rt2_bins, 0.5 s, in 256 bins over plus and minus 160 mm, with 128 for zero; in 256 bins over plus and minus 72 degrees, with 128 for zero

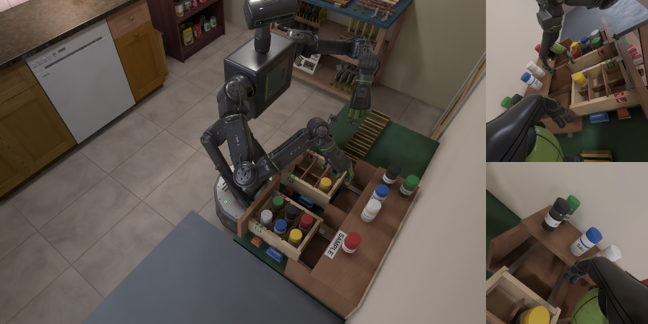R 497 -166 218, -1 -1 -100, 100 7 -1, 73, tips 15 3 124, 24 90 125, 7 91 125, -10 40 62, -21 39 58. L 419 94 264, 0 -1 -100, -43 90 -1, 49, tips 15 -15 124, 24 -79 125, 6 -79 125, -10 -40 66, -22 -39 59. Base. Camera 662 -938 1213, -38 48 -79, 79 61 -1

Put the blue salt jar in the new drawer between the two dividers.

0 196 131 179 129 128 164 63 128 128 128 128 128 128 128 128 128 128 128 130 128 128 129 128 128 128 128 128 128 126 128 128 128 128 128 128 128 128 128 128 128 128 128 128 128 128 128 128
